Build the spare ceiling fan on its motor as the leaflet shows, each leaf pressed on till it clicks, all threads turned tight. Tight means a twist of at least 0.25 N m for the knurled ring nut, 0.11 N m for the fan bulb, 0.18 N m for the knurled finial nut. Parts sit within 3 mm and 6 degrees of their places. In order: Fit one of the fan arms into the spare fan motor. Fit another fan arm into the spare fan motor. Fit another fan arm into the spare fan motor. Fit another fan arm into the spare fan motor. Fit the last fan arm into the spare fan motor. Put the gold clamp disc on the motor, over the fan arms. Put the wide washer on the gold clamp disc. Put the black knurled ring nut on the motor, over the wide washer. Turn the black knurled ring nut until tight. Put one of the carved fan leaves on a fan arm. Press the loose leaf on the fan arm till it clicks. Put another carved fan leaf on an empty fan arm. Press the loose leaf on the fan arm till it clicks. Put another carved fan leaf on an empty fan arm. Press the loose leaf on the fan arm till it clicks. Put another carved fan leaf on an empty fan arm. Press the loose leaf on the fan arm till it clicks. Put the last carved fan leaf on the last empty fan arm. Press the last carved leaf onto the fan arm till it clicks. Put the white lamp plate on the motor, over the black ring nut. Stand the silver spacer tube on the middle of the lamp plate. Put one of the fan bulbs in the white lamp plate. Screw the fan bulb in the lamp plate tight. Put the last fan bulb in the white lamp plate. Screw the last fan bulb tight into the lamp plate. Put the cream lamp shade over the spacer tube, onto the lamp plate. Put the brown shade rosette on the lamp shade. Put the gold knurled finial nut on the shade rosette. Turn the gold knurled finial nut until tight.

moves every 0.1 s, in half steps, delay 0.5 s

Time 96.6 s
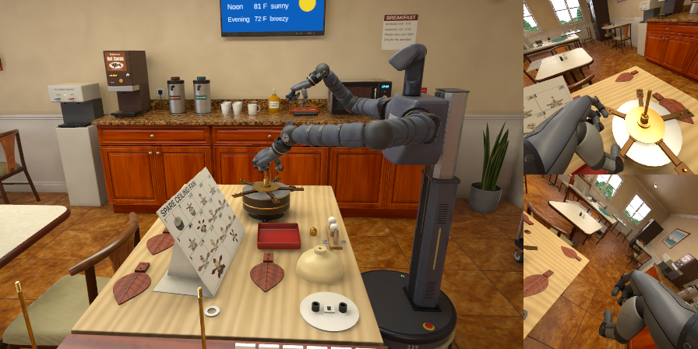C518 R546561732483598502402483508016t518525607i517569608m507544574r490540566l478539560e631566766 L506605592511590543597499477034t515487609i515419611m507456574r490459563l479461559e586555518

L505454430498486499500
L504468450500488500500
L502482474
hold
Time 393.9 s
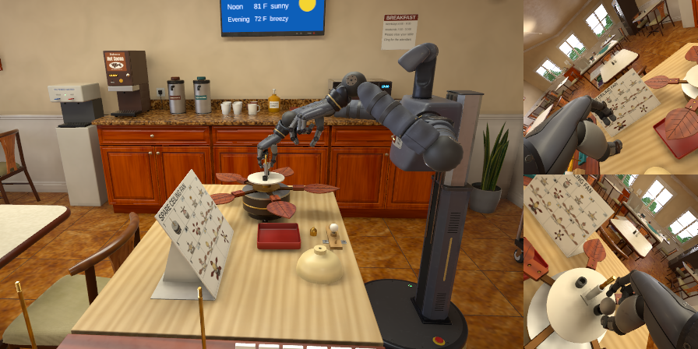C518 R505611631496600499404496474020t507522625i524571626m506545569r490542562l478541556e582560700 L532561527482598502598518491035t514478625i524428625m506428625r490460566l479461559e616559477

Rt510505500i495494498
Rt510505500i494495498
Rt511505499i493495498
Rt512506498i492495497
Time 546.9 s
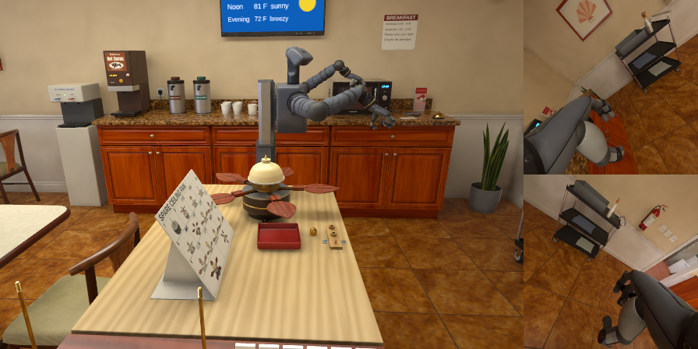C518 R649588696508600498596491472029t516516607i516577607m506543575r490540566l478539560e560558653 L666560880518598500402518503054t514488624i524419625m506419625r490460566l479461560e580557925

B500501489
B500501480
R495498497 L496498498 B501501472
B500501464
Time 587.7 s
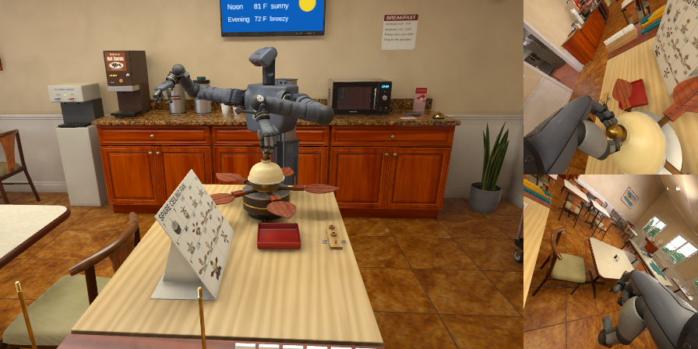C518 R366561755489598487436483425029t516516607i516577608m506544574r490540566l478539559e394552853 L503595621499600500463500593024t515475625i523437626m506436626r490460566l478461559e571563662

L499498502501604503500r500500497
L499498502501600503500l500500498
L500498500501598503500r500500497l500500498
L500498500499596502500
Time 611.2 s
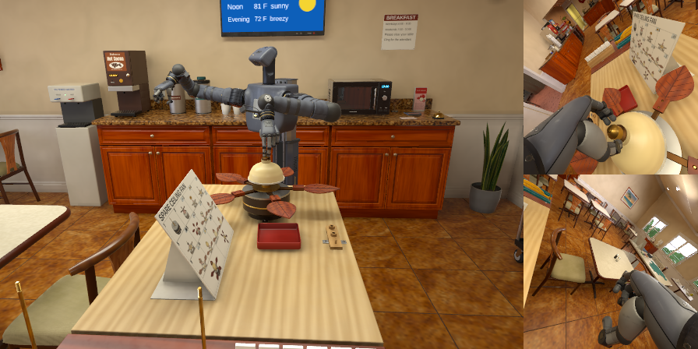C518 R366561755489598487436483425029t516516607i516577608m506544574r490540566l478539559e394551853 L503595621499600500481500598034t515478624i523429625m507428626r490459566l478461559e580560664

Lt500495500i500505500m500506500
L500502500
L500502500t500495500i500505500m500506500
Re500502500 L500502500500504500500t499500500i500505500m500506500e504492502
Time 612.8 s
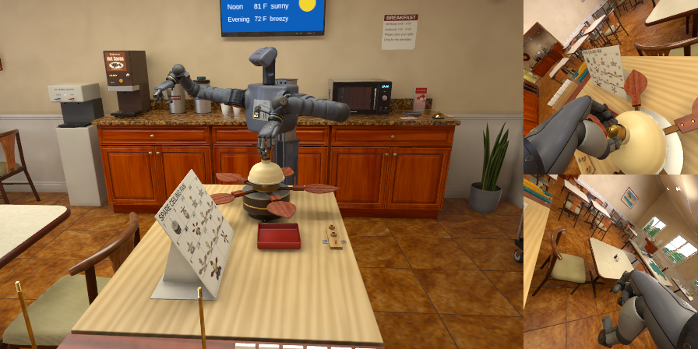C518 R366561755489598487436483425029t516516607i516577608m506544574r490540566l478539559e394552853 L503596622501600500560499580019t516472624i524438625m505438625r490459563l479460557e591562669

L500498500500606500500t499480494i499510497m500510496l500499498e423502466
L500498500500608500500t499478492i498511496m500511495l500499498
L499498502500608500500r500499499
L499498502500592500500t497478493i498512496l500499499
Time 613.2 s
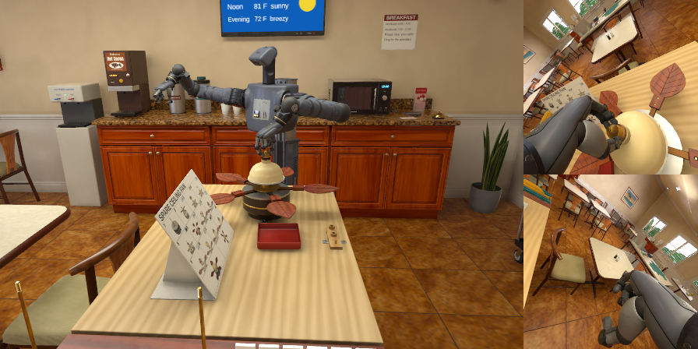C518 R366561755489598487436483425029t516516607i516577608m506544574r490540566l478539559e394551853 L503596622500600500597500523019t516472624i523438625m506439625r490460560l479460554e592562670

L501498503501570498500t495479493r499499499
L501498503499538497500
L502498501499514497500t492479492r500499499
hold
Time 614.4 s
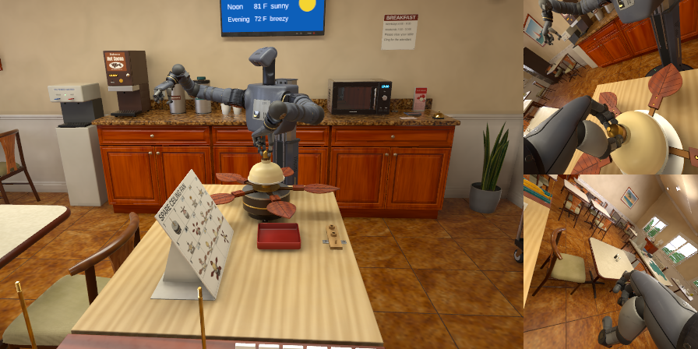C518 R366561755489598487436483425029t516516607i516577608m506544574r490540566l478539559e394552853 L503596622500600500556500417018t520472624i524439625m506440625r490457556l478458551e560562660

Lt497506500i500493500m500491500r500501502l500501501
Lt496505500r500503503l500500503
Lt496502500i500496500r500502506l500501504
Lt497500500m501499500r500501504l501503504
Lt498499500l501502505
Lt498499500r500500502
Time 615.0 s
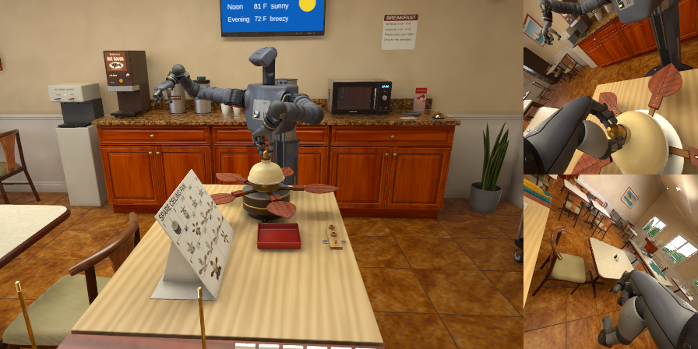C518 R366561755489598487436483425029t516516607i516577608m506544574r490540566l478539559e394552853 L503596622500600500556500417024t521475625i524435625m506436625r490457556l478458551e559562660

Lr500500502
Lr500500502l500500502
Lr500500502
Lr500500502
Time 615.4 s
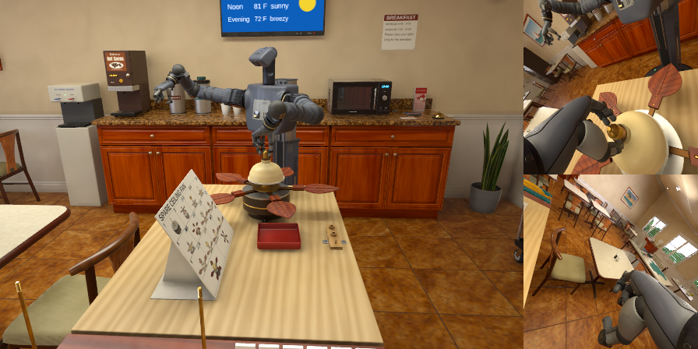C518 R366561755489598487436483425029t516516607i516577608m506544574r490540566l478539559e394552853 L503596622500600500556500417035t517479625i524429625m506429625r490460561l478460555e559562660

L500500500500486500500r500500502e518496500
L500500500500464500500
L503498499498438499500
L503500499500412500500
L502500501499408502500
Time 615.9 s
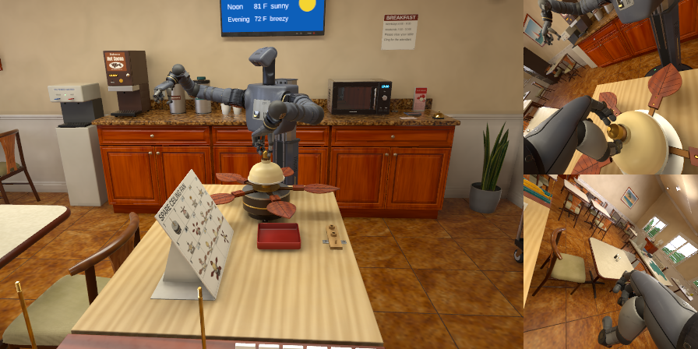C518 R366561755489598487436483425029t516516607i516577608m506544574r490540566l478539559e394552853 L503596622500600500556500417034t515478625i524429625m507429625r490460565l478461560e559562660

L500498500499424502500e575496524
L497498501499450502500
L497498501501478503500
L500502500
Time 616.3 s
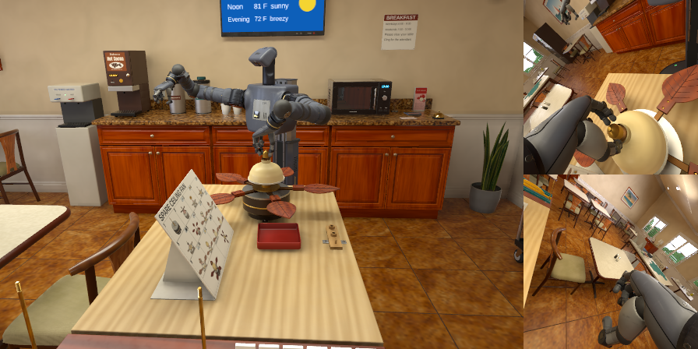C518 R366561755489599487436483425029t516516607i516577608m506544574r490540566l478539559e394552853 L503596622501600500580499441034t515478625i524429625m507429625r490460566l478461560e568562661

hold
hold
hold
hold
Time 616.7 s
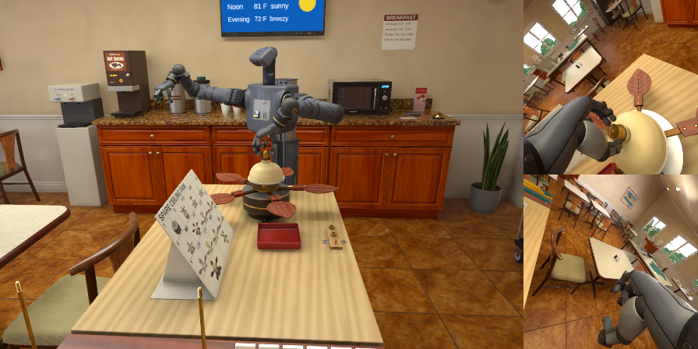C518 R366561755489598487436483425029t516516607i516577608m506544574r490540566l478539559e394552853 L503595622501600500599499485034t515478625i524429625m507429625r490460566l478461560e583563666

L502498501498500499500
hold
hold
hold
Lt500494500i500505500m500505500
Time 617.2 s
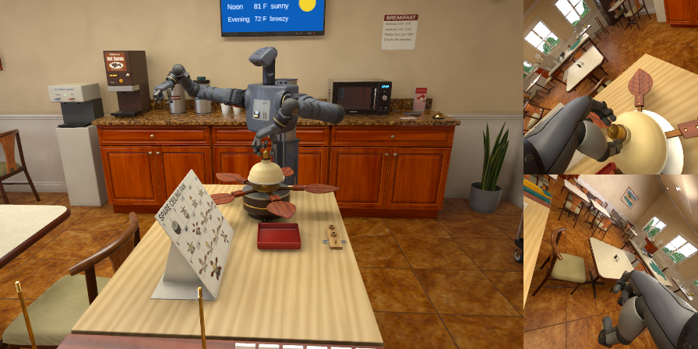C518 R366561755489598487436483425029t516516607i516577608m506544574r490540566l478539559e394552853 L503596622500600501599500486034t515478625i524429625m507429625r490460566l478461560e584563666

hold
Lt500495500i500505500m500505500
Lt500500499i500505500m500505500
Lt500501500i500505500m500505500
Li500506500m500505500
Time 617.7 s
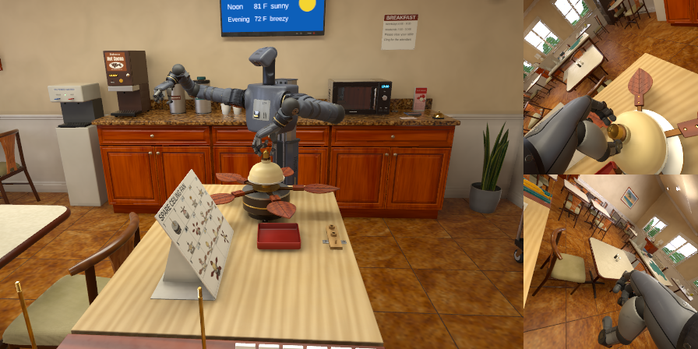C518 R366561755489598487436483425029t516516607i516577608m506544574r490540566l478539559e394552853 L503595622500600500599500486034t515478625i524429625m507429625r490460566l478461560e584563666

Lt500494499i500503499m500503499
Lt502480494i499507497m499507496r500500498l501500498
Lt503468488i498512495m499512493r500500497l501500497
Lt504466486i497515494m499515492
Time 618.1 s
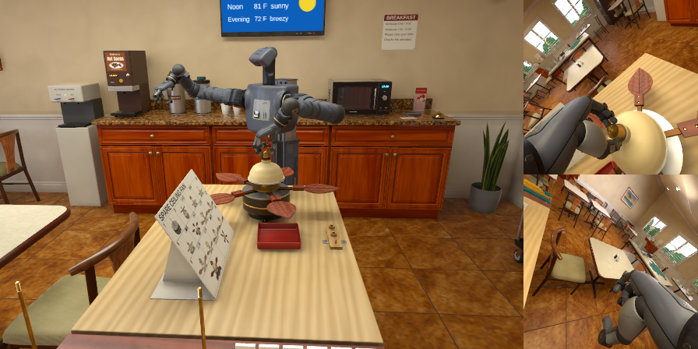C518 R366561755489598487436483425029t516516607i516577608m506544574r490540566l478539559e394552853 L504595622500600500599500486024t515474625i524435626m507435625r490460566l478461560e584563666

L500500500500504500500i497516494m499516493r500500497l501500497
L498500499500514500500t502475492i498512496m499512495r500500497
L498498499500526500500t501478493m500511496r500500497l501500498
L500500500500536500500t500476492m500511495r500500497l500500498
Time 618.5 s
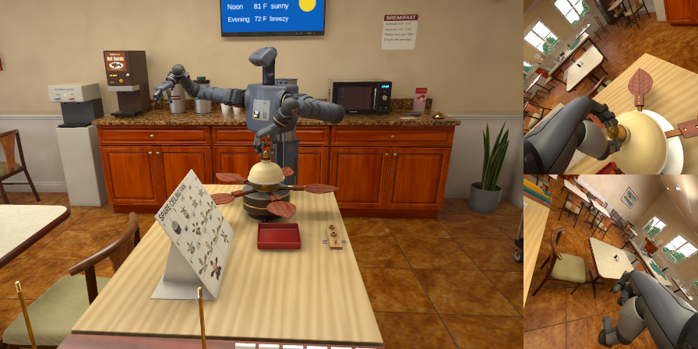C518 R366561755489598487436483425029t516516607i516577608m506544574r490540566l478539559e394552853 L503595622500600500599500486021t515474624i524438625m506438625r490460566l479461560e584563666

L499500502500542500500t500472490i497514495m500512495l500500498
L499500502500544500500t499469488i497516494m500513494r499499497l500500498
L501500503501546498500t499468487i497517494m500513494l500499498
L501500503501546498500t497468487i498518493
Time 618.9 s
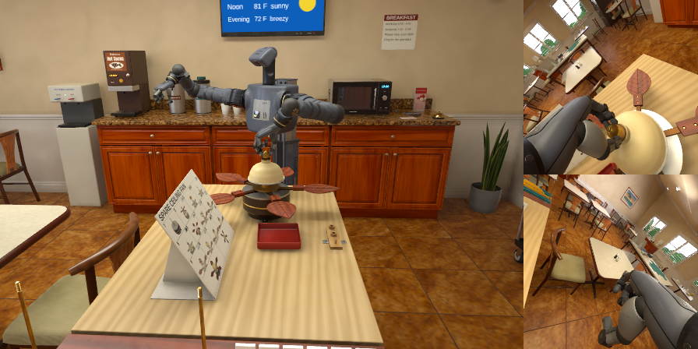C518 R366561755489598487436483425029t516516607i516577608m506544574r490540566l478539559e394552853 L504596622500600500598500481019t517472624i524438625m505438625r491460562l479461556e583563666

L503500504500538500500r500499499l500499499
L503498504500526500500
L503498504501518498500t495468486r500499499l500499499
L504498505499516497500
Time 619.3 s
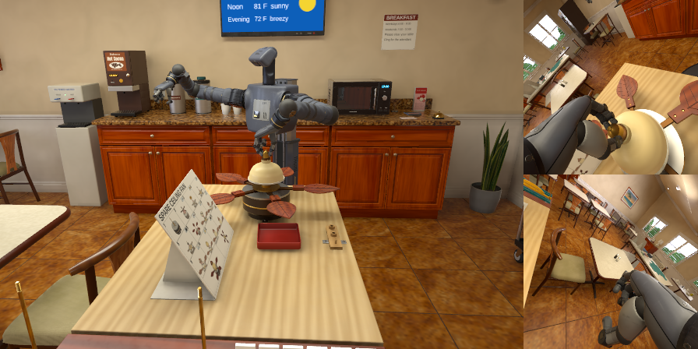C518 R366561755489598487436483425029t516516607i516577608m506544574r490540566l478539559e394552853 L503596621500600500589500454018t519472624i523437625m506440625r490460558l479461553e576563663

L504498505498516499500t494468487r500498499l500499499
L504498505500516500500
L504498505501514498500t493468487m500511495
L503498504499512497500
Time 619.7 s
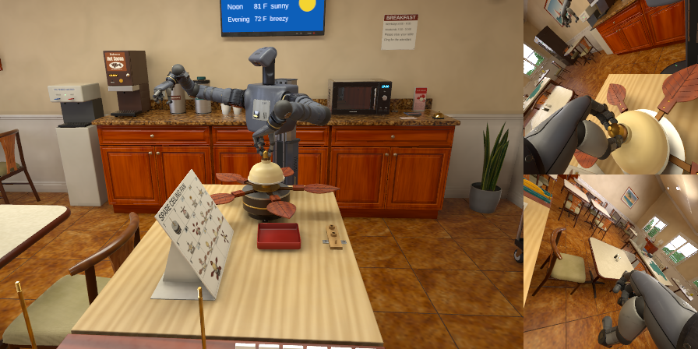C518 R366561755489599487436483425029t516516607i516577608m506544574r490540566l478539559e394552853 L503596621499600500573501432018t520472624i523437625m506441624r490459557l479460552e567563661

L504498505499510497500t492468487
Re500500500 L504500505500510500500e494490499
L505500503501510498500t491468486e492490498
L505498503499510497500
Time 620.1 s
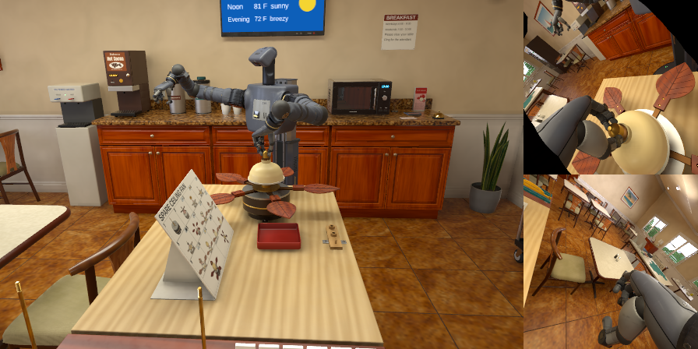C518 R366561755489599487436483425029t516516607i516577608m506544574r490540566l478539559e394552853 L503596622499600500565500424018t520472624i523437625m506441625r490457556l478458551e564563660

L505498503499508497500
Lt490468486m500510495
hold
hold
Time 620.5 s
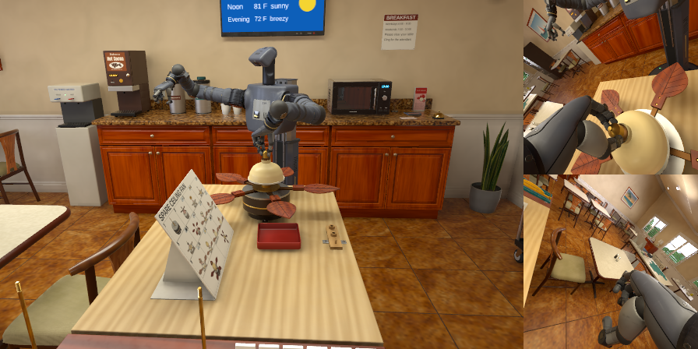C518 R366561755489599487436483425029t516516607i516577608m506544574r490540566l478539559e394552853 L503596622499600500560500420018t520472624i523437625m506441625r490457556l478458550e561562660

L502498501500500500500
hold
Lt491469486
hold
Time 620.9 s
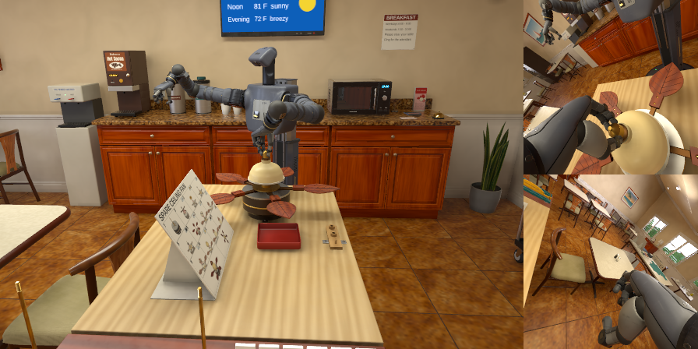C518 R366561755489599487436483425029t516516607i516577608m506544574r490540566l478539559e394552853 L503596622500600500557500418018t518471624i523437625m506441625r490457556l478458550e560561660

L500500500500500500500
hold
hold
hold
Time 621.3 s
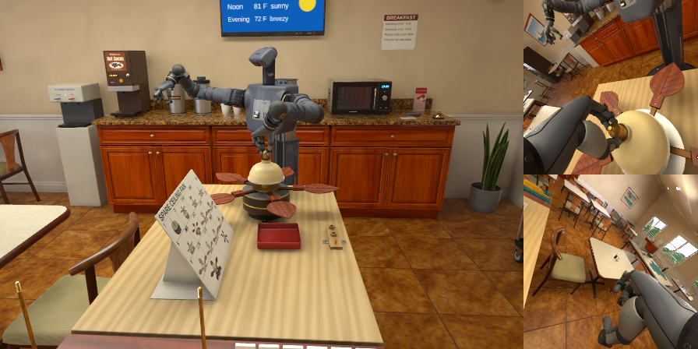C518 R366561755489598487436483425029t516516607i516577608m506544574r490540566l478539559e394552853 L503596621499600500557501418017t516471624i523437625m506441625r490457556l478458550e560561660

Lt496478492i499513496m499507497
Lt499493498i500504499m500502499
Lt500501500i500499500m500499500
Lt500502500i499498500m500497500
Lt500503500i499497500m500496500
Lt500503500i500496500m500494500
Lt500506500i500494500m500491500r500501502l500501501
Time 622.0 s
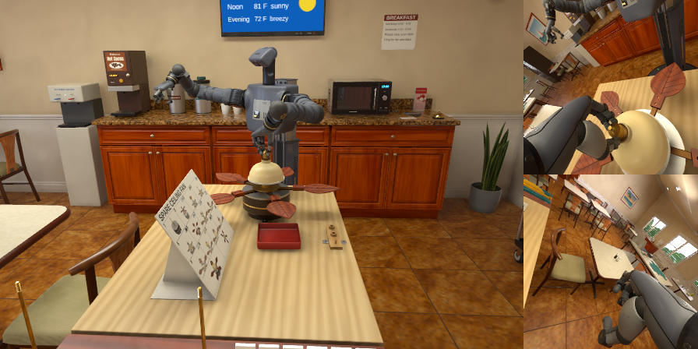C518 R366561755489598487436483425029t516516607i516577608m506544574r490540566l478539559e394552853 L503596621499600501558501419018t514471624i524437626m506441625r490457556l478458550e560561660

Lt500503500r500502506l501502505
Li500498500r500502504l500501504
Lr500502506l501501506
Lt501500501r500501505
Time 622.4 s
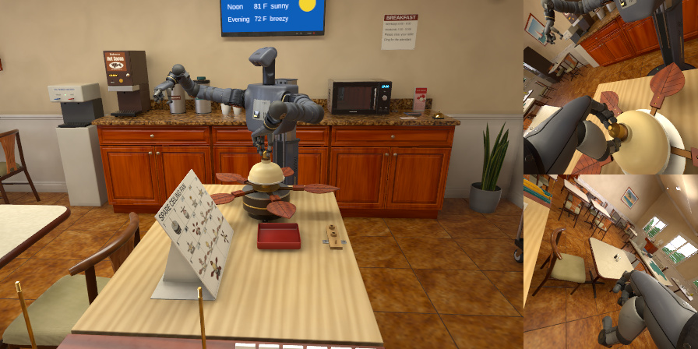C518 R366561755489598487436483425029t516516607i516577608m506544574r490540566l478539559e394552853 L503596621499600500557501418025t514475624i523433626m506437625r490457556l478458550e560561660

Ll501501504
Lr500500502l500500502
Lt500499500l500500501
hold
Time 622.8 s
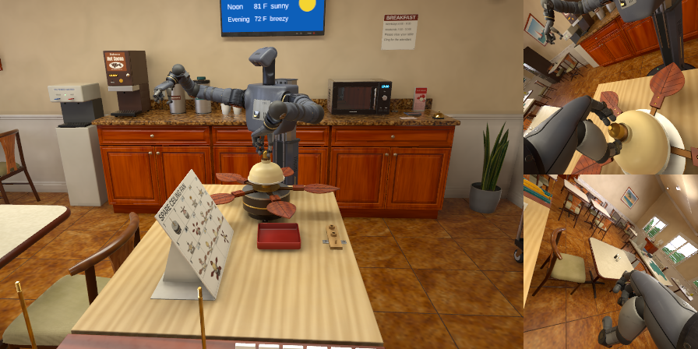C518 R366561755489598487436483425029t516516607i516577608m506544574r490540566l478539559e394552853 L503596621499600500557501418035t514478624i524428626m506429625r490459560l478460555e560561660

L502492501t500504500i500496500m500495501
L500466500498502499500t500513500i500487500m500486501
L500444500500496500500t500514500i500486500m500485501
L501444503502474501500m500490500
L503458506504454502500
L505464507504446505500
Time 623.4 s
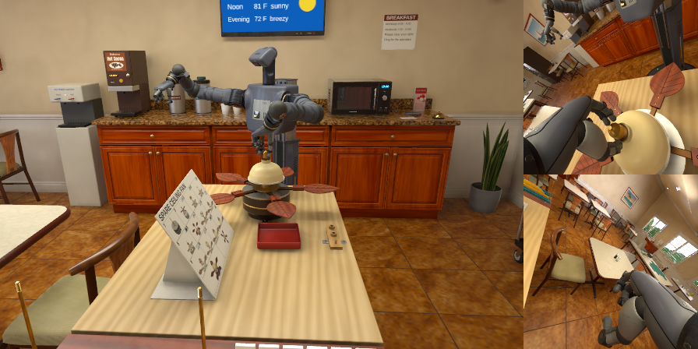C518 R366561755489598487436483425029t516516607i516577608m506544574r490540566l478539559e394552853 L503596621499600500557501418034t515478625i524429626m506429625r490460566l479461559e560561660

L507468508503444506500
L503470511502444505500e574498519
L502472513503442504500e572496522
L503470515503442506500e566496521
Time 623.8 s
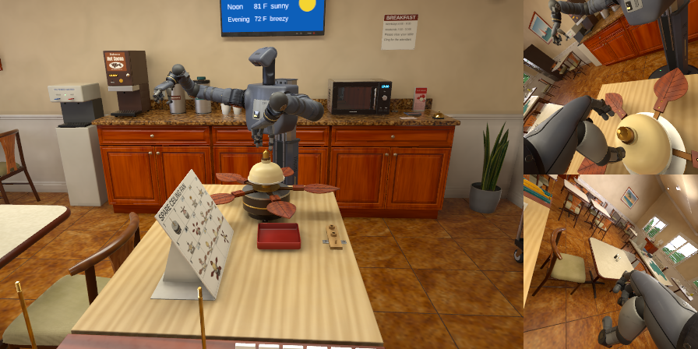C518 R366561755489598487436483425029t516516607i516577608m506544574r490540566l478539559e394552853 L503586622499600500563501423062t515491625i524415626m506414626r490460566l479461559e560558660

L506470514503444506500e565498528
L506472514501444507500
L505472516499442506500
L504470518499442506500
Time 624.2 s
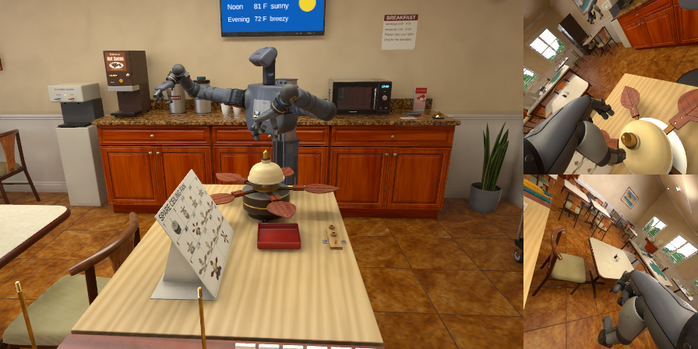C518 R366561755489598487436483425029t516516607i516577608m506544574r490540566l478539559e394552853 L503579623496600501589505455064t515493625i524414626m506413626r490460566l479461559e575558663

L504472518500444504500
L505472516499444506500
L503472515499442506500
L502472517499442506500
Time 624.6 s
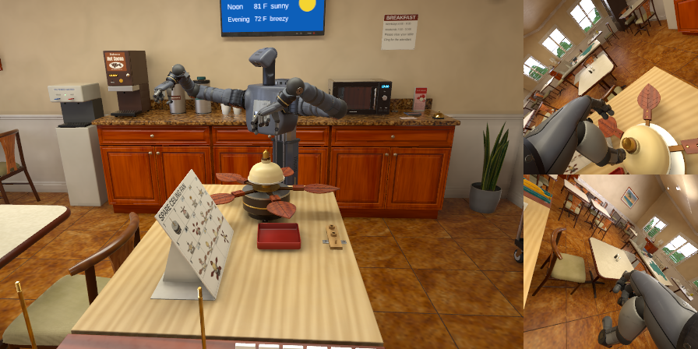C518 R366561755489599487436483425029t516516607i516577608m506544574r490540566l478539559e394552852 L504573626491600500600509496064t515493625i524414626m506413626r490460566l479461559e589557668

L502474517498446504500
L502478513498456504500
L502484510499470502500
L500492504500484500500
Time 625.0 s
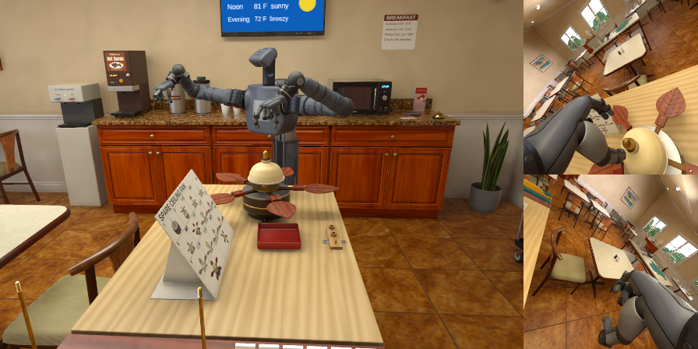C518 R366561755489598487436483425029t516516607i516577608m506544574r490540566l478539559e394552852 L505567630488599494592513538064t515493625i524414626m506413626r490460566l479461559e597557673

hold
L500502500500500500500
L502502501
L502500501
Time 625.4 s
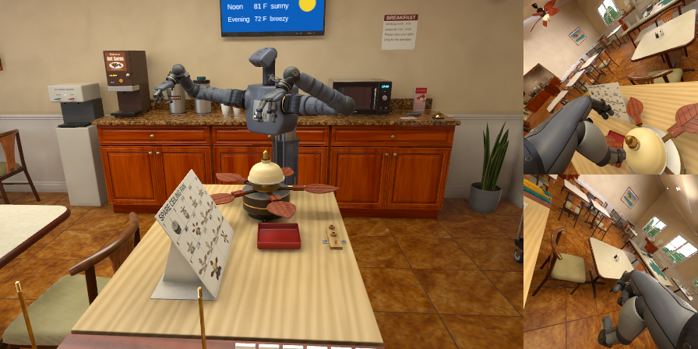C518 R366561755489598487436483425029t516516607i516577608m506544574r490540566l478539559e394552852 L506561633488599488570517570064t515493625i524414626m506413626r490460566l479461559e598556673

hold
hold
hold
hold
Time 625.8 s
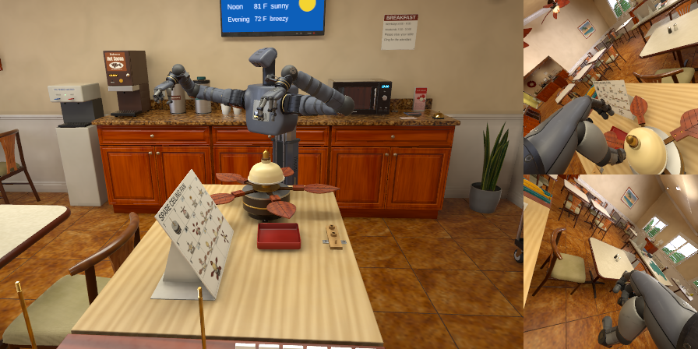C518 R366561755489598487436483425029t516516607i516577608m506544574r490540566l478539559e394552852 L506560633488598487564517574064t515493625i524414626m506413626r490460566l479461559e597555673

hold
hold
hold
hold
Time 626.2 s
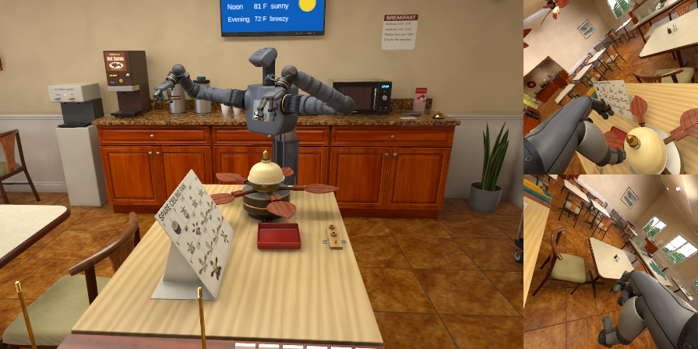C518 R366561755489598487436483425029t516516607i516577608m506544574r490540566l478539559e394552852 L506560634489598487565517574064t515493625i524414626m506413626r490460566l479461559e597555673

hold
hold
hold
hold
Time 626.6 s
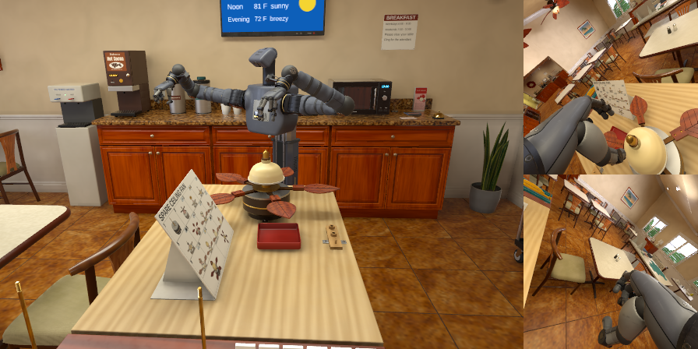C518 R366561755489598487436483425029t516516607i516577608m506544574r490540566l478539559e394552852 L506560634489598487565517574064t515493625i524414626m506413626r490460566l479461559e597555673

done
